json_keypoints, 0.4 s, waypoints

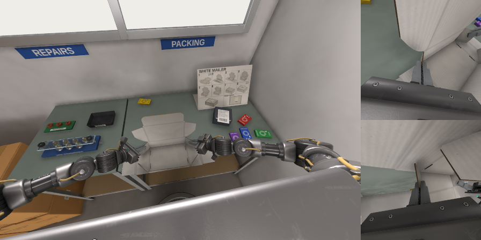R 450 -138 56, 54 59 -60, -72 69 3, 2. L 462 146 62, 51 -60 -62, -75 -66 3, 2. Base. Head -10 52. Camera 124 -13 714, 60 -11 -79, -18 -98 0
{"right": {"points": [385.7, -209.9, 127.8, 458.2, -146.1, 55.7, 442.2, -130.9, 56.4]}, "left": {"points": [400.6, 218.5, 136.3, 453.5, 139.1, 62.6, 470.1, 153.8, 62.0]}, "base": [0.0, 0.0, 0.000], "head": [-0.176, 0.909]}

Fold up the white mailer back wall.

{"right": {"points": [371.6, -177.3, 137.8, 452.6, -137.8, 58.0, 442.8, -120.3, 59.3]}, "left": {"points": [385.8, 188.1, 144.9, 454.4, 129.7, 64.9, 464.6, 146.9, 63.7]}}
